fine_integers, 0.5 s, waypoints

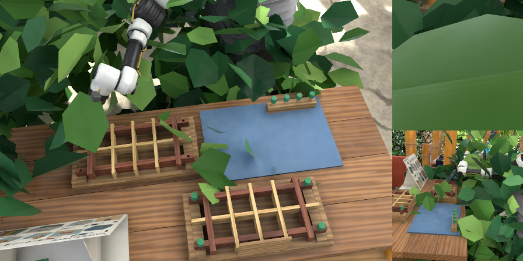R 442 -773 83, 55 -4 -83, -22 -97 -9, 11, tips 15 33 124, 24 59 126, 7 60 125, -10 43 56, -22 42 51. Base. Camera 1208 -634 1172, -52 15 -84, 33 94 -4
44187,-77338,8263,-29607,3674,-8955,1090,1492,3342,12414,2387,5885,12598,690,5979,12536,-1006,4268,5613,-2167,4152,5066,0,0,0

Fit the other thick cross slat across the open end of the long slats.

44120,-77301,7299,-29680,3677,-8705,0,1665,5085,11809,2199,4883,12215,579,5106,12130,-1042,4215,5587,-2126,4152,5056,7,-7,2
